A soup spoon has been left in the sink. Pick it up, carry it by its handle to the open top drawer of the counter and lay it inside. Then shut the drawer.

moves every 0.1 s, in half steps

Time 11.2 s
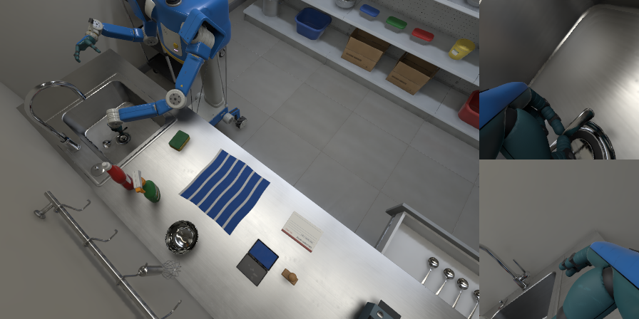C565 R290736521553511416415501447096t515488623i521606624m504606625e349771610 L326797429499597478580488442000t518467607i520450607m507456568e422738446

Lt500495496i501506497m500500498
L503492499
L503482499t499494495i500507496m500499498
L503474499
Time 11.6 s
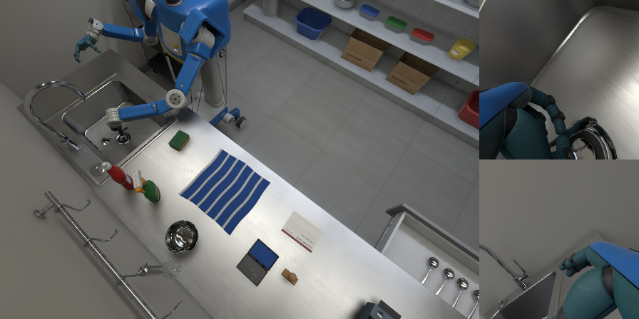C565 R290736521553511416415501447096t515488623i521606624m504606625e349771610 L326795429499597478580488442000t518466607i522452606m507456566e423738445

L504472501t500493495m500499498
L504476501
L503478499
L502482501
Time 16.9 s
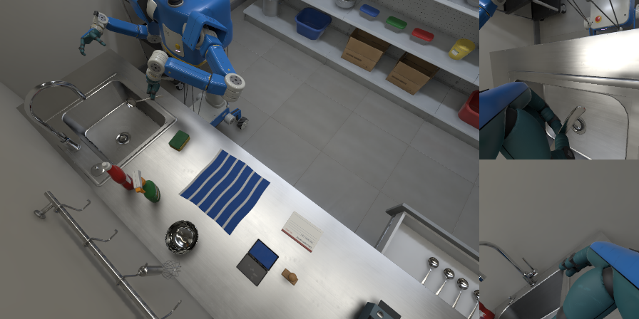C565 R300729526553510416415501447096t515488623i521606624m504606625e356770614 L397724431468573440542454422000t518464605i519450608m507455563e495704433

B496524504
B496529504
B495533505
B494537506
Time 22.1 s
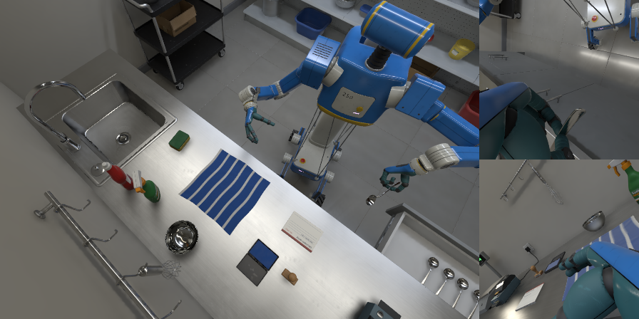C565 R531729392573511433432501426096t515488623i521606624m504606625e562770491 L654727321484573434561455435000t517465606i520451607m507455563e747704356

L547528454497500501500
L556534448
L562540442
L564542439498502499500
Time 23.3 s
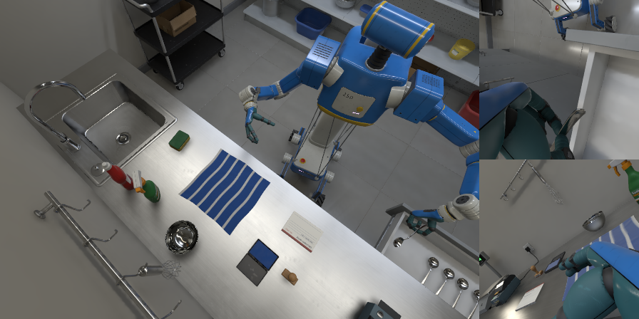C565 R531729391573511433432501426096t515488623i521606624m504606625e562770491 L689756283482570431560452436000t517465606i520451607m507455563e754715366

L542560439494500498500
L536566442
L529570445496502499500
L522576448496502499500
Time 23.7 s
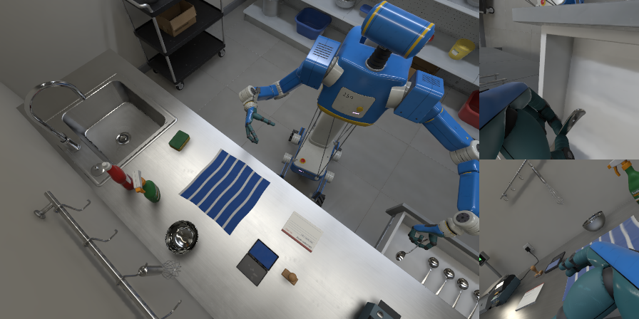C565 R531729391573511433432501426096t515488623i521606624m504606625e562770491 L696771271482568429559450437000t517465606i520451607m507455563e749723362

L516576451
L506572458496500499500
L498562467
L491546473497500498500
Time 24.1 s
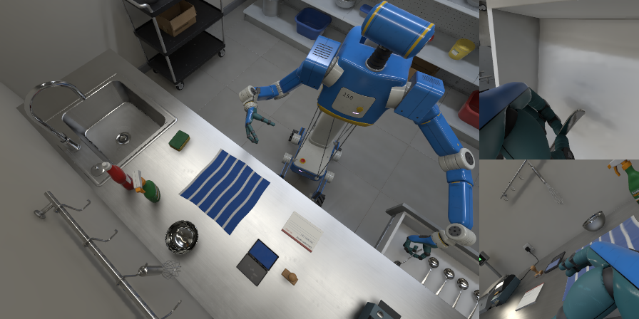C565 R531729391573511433432501426096t515488623i521606624m504606625e562770491 L697785262481567428558449437000t517465606i520451607m507455563e740731358

L489530476
L489518481t501497499i502509492
L492512487
L495504497497500501500
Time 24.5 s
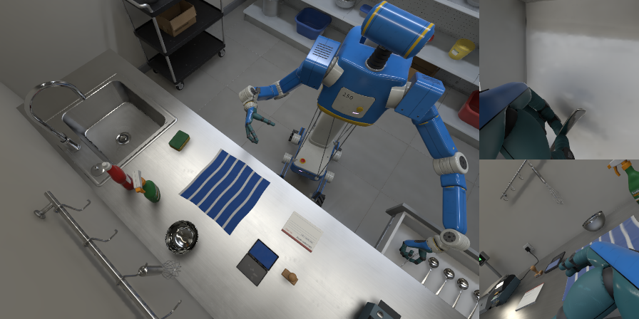C565 R531729391573511433432501426096t515488623i521606624m504606625e562770491 L695790258482567428558448437000t517465606i520451607m507455563e734733354

hold
L501494503
hold
hold
hold
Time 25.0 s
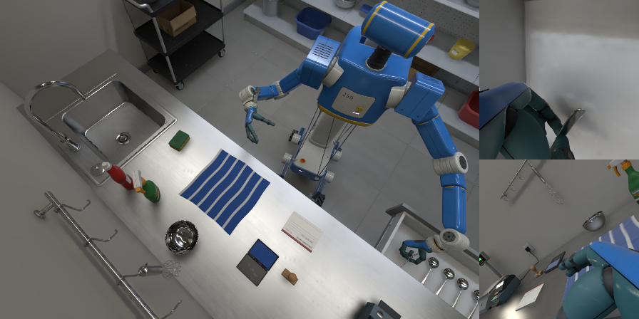C565 R531729391573511433432501426096t515488623i521606624m504606625e562770491 L695790258482566427558447438000t518465606i520451607m507455563e734733355

hold
L499496502
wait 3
L498498503
L498502503
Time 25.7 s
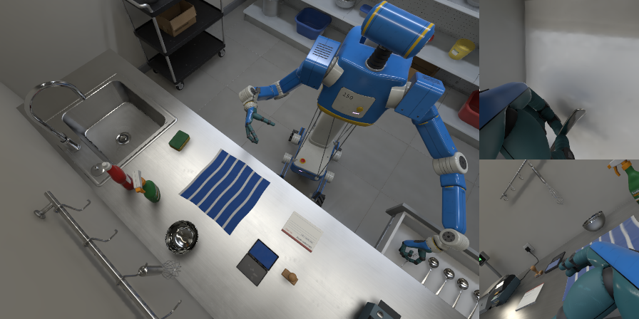C565 R531729391573511433432501426096t515488623i521606624m504606625e562770491 L694790258482566427558447438000t518465606i520451607m507455563e734733354

L498506503
L501508503
L501508503
L501510503
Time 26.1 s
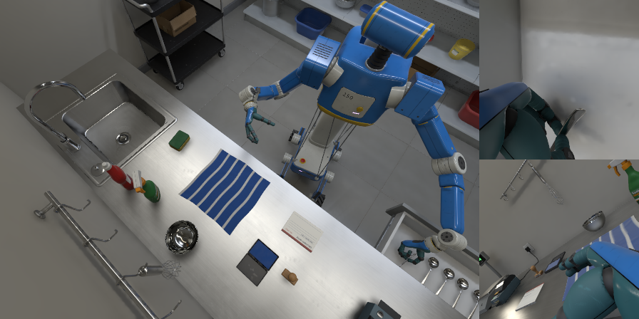C565 R531729391573511433432501426096t515488623i521606624m504606625e562770491 L694792258482566427558447438000t518465606i520451607m507455563e733734355

L499510502
L499508502
L499508502
L501508503
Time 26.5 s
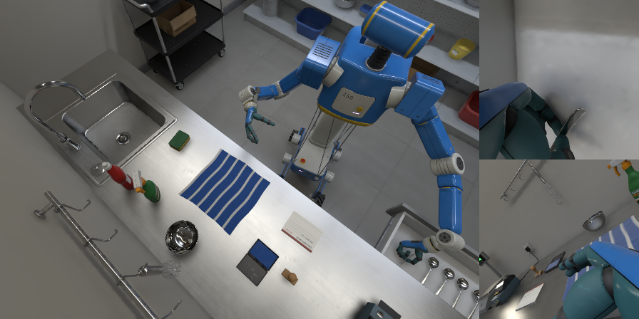C565 R531729391573511433432501426096t515488623i521606624m504606625e562770491 L694794258482566427558447438000t518465606i520451607m507455563e732735355

L501496503
hold
hold
hold
hold
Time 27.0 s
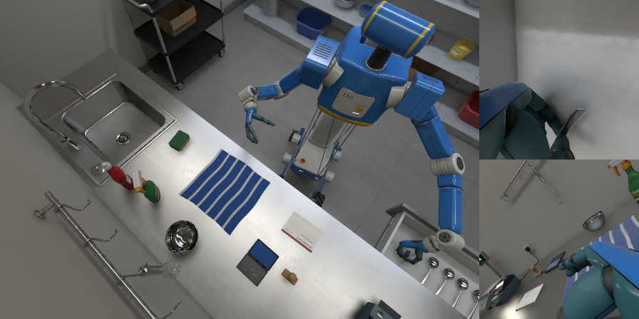C565 R531729391573511433432501426096t515488623i521606624m504606625e562770491 L694794258482566427558447438000t518465606i520451607m507455563e732735355

hold
L502494501i502507494
Lt500499500i500503498
L501492503500500500500t500501500i500499500
L499490502t500504501i500497501
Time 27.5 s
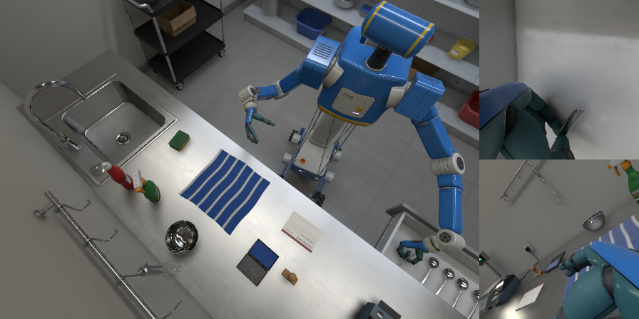C565 R531729391573511433432501426096t515488623i521606624m504606625e562770491 L694794258482566427558448438000t517466606i519451607m507455563e733735355

L499490502t500506501i499496500
L499490502t499516499i498479500m500499503
L501492503t498516502i497476500m500501504
L501492503t499509499i498481500m500501508
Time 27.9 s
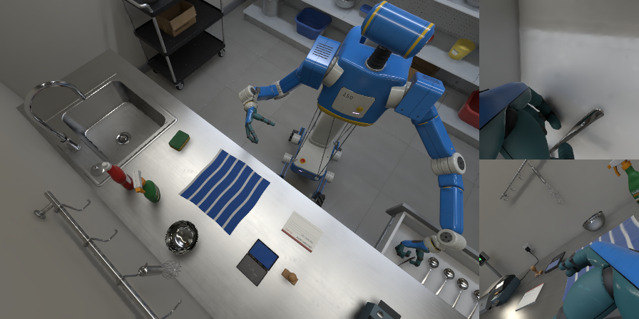C565 R531729391573511433432501426096t515488623i521606624m504606625e562770491 L694793258482566427558447438020t517479607i517434608m507455565e733734355

L501492503t500502500m500501508
L499492502t500498499i499496500
L499490502i499497500m500500503
L499488502500500500500i500499500
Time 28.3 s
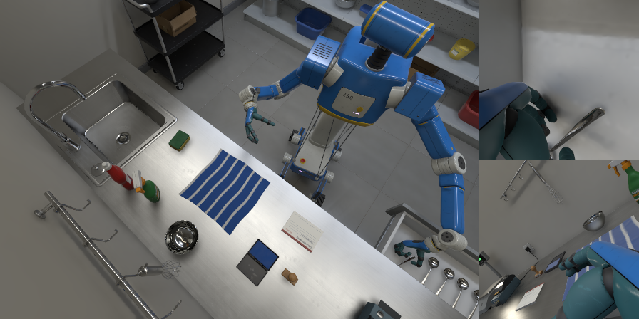C565 R531729391573511433432501426096t515488623i521606624m504606625e562770491 L694791258482566427558448438026t516481607i516424607m507456573e733734355

L501488503i500501500m500500501
L500488500
L500490500
hold
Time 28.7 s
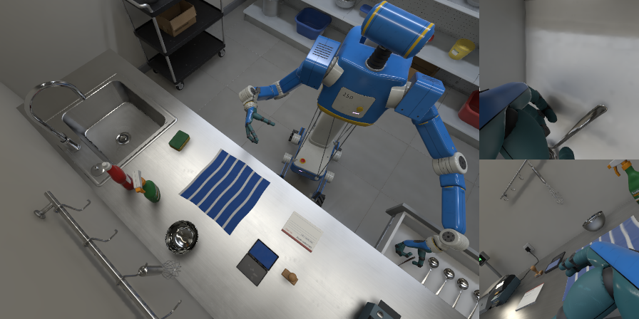C565 R531729391573511433432501426096t515488623i521606624m504606625e562770491 L694790258482566427558448438025t516481607i516425608m507456574e734733354

hold
hold
L501474506
L505450510
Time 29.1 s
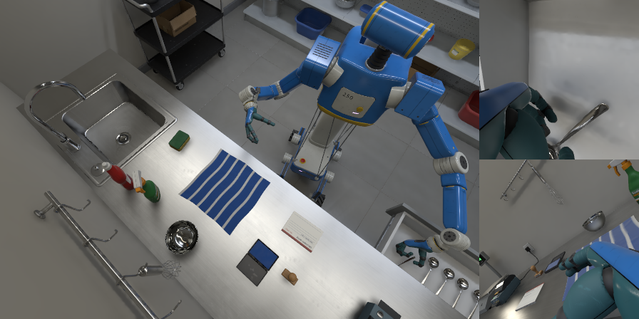C565 R531729391573511433432501426096t515488623i521606624m504606625e562770491 L694787258482566427558448438025t516481607i516425608m507456574e734733355

L514424526499498502500
L522414543501494506500
L531418559501486513500
L534436568503480521500
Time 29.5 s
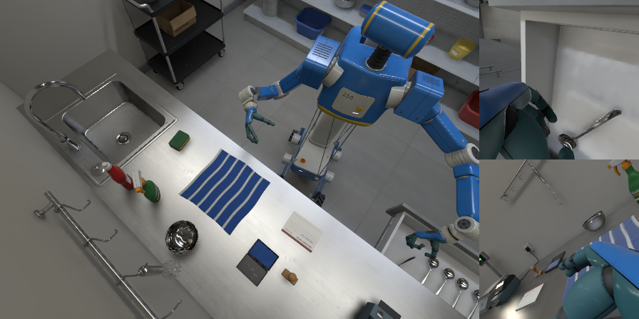C565 R531729391573511433432501426096t515488623i521606624m504606625e562770491 L699772267483566426565451442025t516481607i516425608m507456574e746727361

L536456569504474527500
L534466565506474528500
L532476561506472528500e552492574
L530482556504472527500e544496575
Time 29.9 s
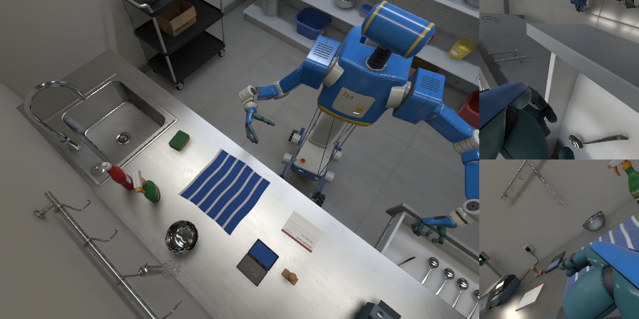C565 R531729391573511433432501426096t515488623i521606624m504606625e562770491 L706766280485565426583467455025t516481607i516425608m507456574e759725377

L529488555504472527500e536506576
L527492554504474527500e529514576
L526496551504474527500e523520575
L525498550504474527500e517524576
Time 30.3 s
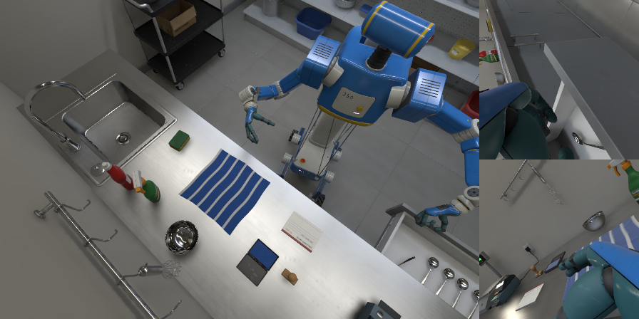C565 R531729391573511433432501426096t515488623i521606624m504606625e562770491 L712765290487565425595485471025t516481607i516425608m507456574e765726392

L526500548504472527500e511526574
L525502545504472527500e507526574
L524504544504472527500e502526573
L522506543504472527500e498528573
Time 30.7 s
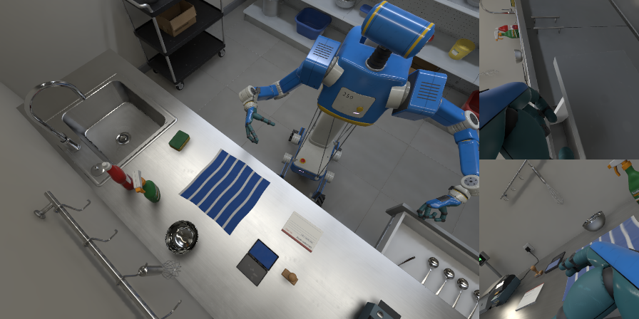C565 R531729391573511433432501426096t515488623i521606624m504606625e562770491 L717766299490565425599504490025t516481607i516425608m507456574e767731407

L521508540504472527500e493528572
L521510540503472528500e490528570
L521512540504474527500e486528569
L521516538504474527500e482528564
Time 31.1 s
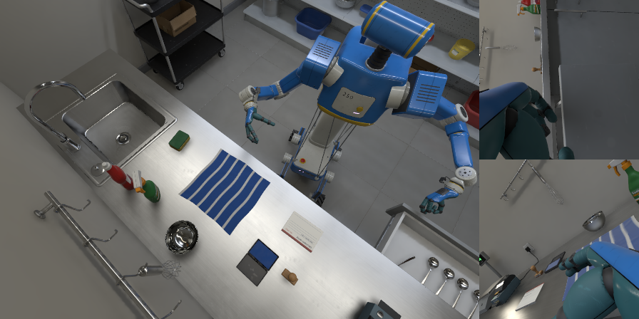C565 R531729391573511433432501426096t515488623i521606624m504606625e562770491 L722769307492566425597523510025t516481607i516425608m507456574e765737421

L517520535504472527500
L519526534504472527500
L519536536504474524500
L520550535503478521500
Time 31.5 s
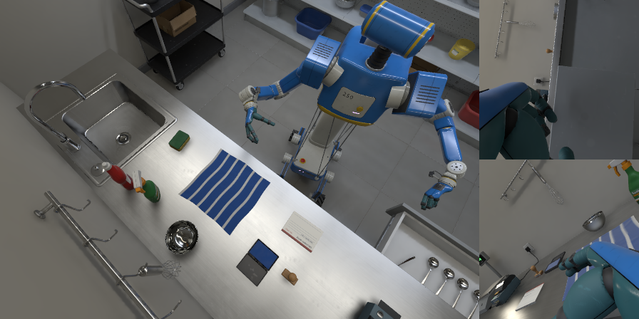C565 R531729392573511433432501426096t515488623i521606624m504606625e562770491 L726775314494567426588539528025t516481607i516425608m507456574e760743434

L513574528503486514500
L505590515e450556515
L491578496e463544490
L482550481e479528477
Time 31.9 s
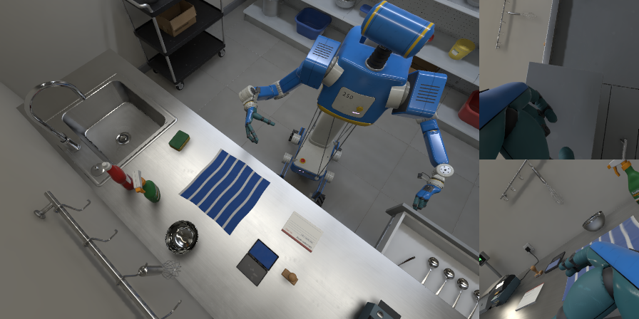C565 R531729392573511433432501426096t515488623i521606624m504606625e562770491 L726791316494567426585543532025t516481607i516425608m507456574e750754438

L474522471e494516470
L471506467e503508466
L469498463e508502462
L464498457e507502457
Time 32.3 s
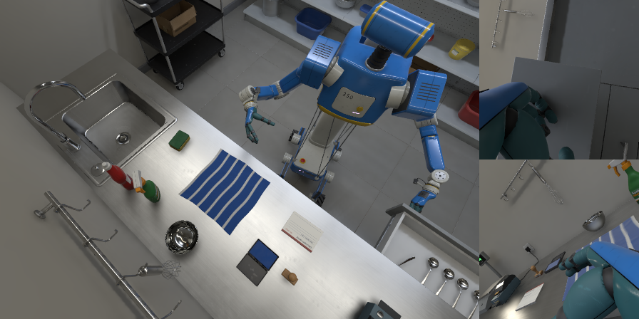C565 R531729392573511433432501426096t515488623i521606624m504606625e562770491 L720793309494567426585542532023t516481607i517428607m507456574e750756431

L452496445e505504441
L441498430e505502427
L437498425i499496502e505500420
L437498425i499495502e501498415
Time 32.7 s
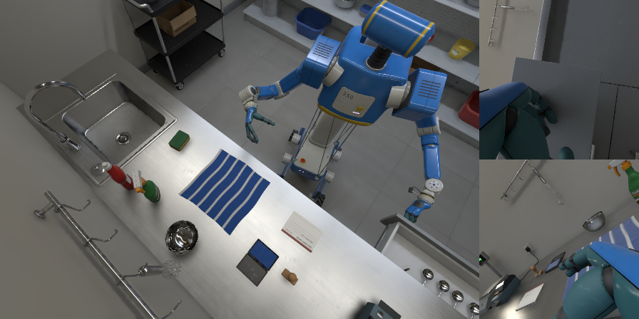C565 R531729392573511433432501426096t515488623i521606624m504606625e562770491 L709793296494567426585543532024t516480607i517427607m507456574e750757418

L438498426e497498414
L438498426e491496415
L437496428e485496416
L439496429i499496500e478496416
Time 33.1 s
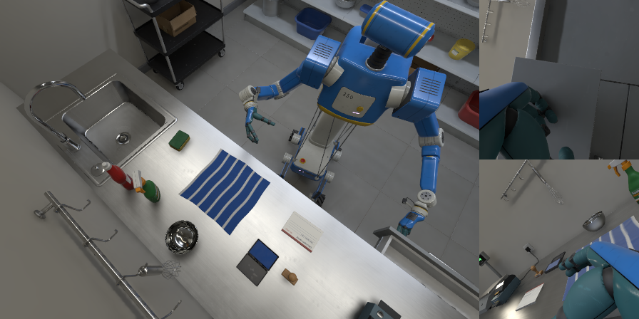C565 R531729392573511433432501426096t515488623i521606624m504606625e562770491 L697793281494567426585542532024t516480607i516426608m507456574e748757401

L439496429e472498419
L439496429e463500421
L439496429e456502425
L440496432e449502428
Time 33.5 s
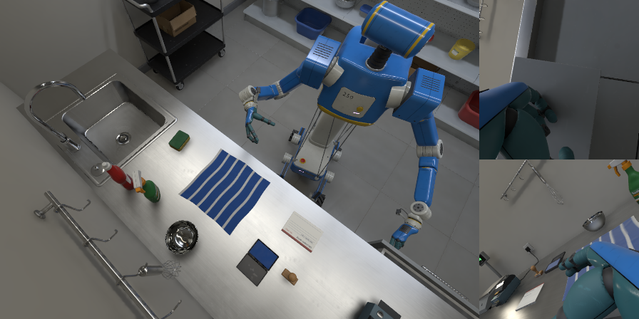C565 R531729391573511433432501426096t515488623i521606624m504606625e562770491 L685793267494567426585542532024t516480607i516426607m507456574e740757386

L445496438e449502436
L451496444e451500444
L459496454
L466496461
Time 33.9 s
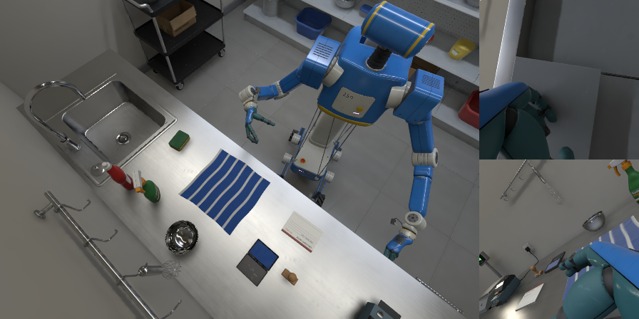C565 R531729391573511433432501426096t515488623i521606624m504606625e562770491 L676793257494567426585542532025t516480607i516425608m507456574e731758374

L470496469
L476496475
L482496481i500497501
L485496486
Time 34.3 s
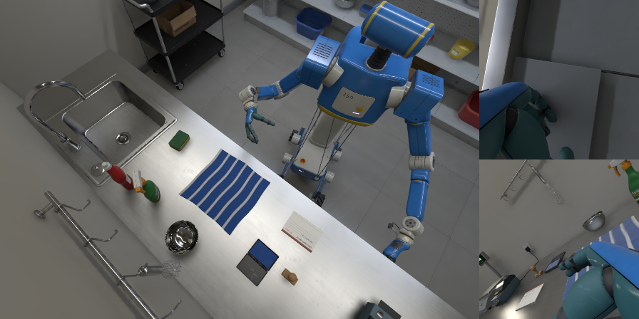C565 R531729391573511433432501426096t515488623i521606624m504606625e562770491 L671793251494567426585542532025t516480607i516425608m507456574e725757369

L491496492i500498501
hold
hold
hold
L499498502i499499500
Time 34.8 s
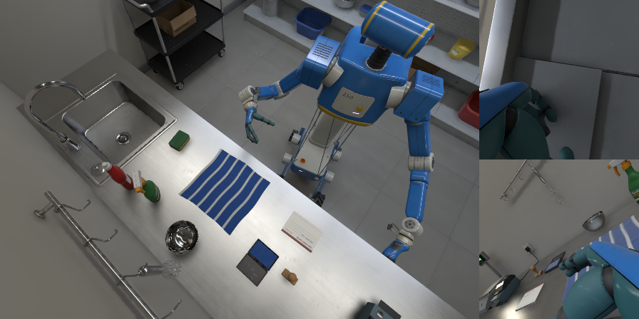C565 R531729391573511433432501426096t515488623i521606624m504606625e562770491 L670793250494567426585542532025t516481607i516424608m507456574e724757368

L497498498
L494498494i500500499
L492498490
L492498490
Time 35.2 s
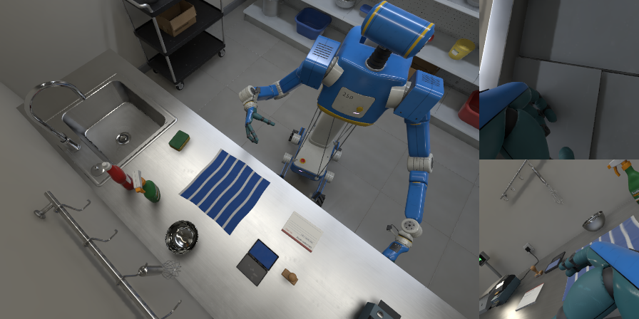C565 R531729392573511433432501426096t515488623i521606624m504606625e562770491 L669793249494567426585542532025t516481607i516425607m507456574e722757367

L493498493
L493496493i500501500
L493496493
L493496493
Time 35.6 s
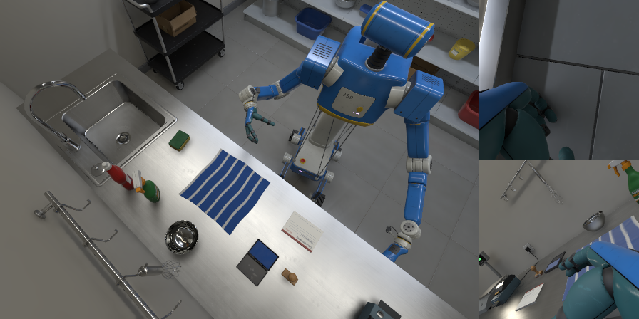C565 R531729391573511433432501426096t515488623i521606624m504606625e562770491 L668793247494567426585542532025t516481607i516425607m507456574e720757365

L493498493
L490498489
L500500500
Li499496502
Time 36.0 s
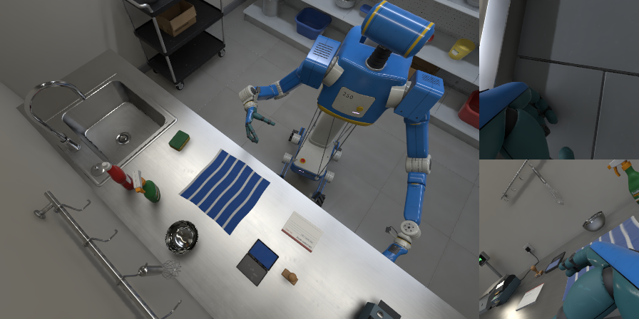C565 R531729392573511433432501426096t515488623i521606624m504606625e562770491 L667793247494567426585543532024t516481607i517427607m507456574e719757365

Li499495502
hold
hold
hold
L508494510
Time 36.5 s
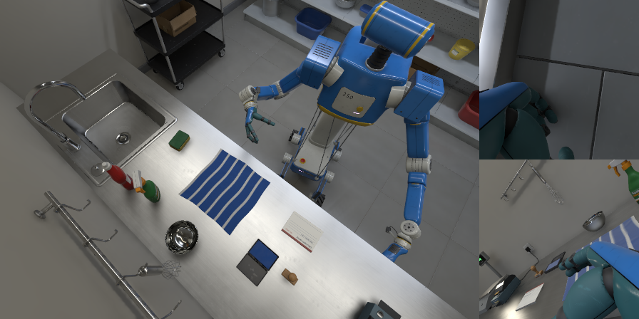C565 R531729392573511433432501426096t515488623i521606624m504606625e562770491 L668793247494567426585543532024t516480607i516426608m507456574e720757365

L521488523i499496501
L539478542i500499500
L552470560i500501499
L560464573i500502499
